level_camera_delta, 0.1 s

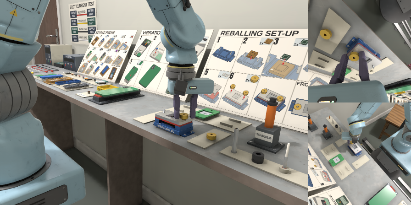R 65 184 554, 1 100 0, -99 1 -12, 29. Camera 237, 0 27 96, 100 -2 0

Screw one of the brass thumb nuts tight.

R503500498499479500497
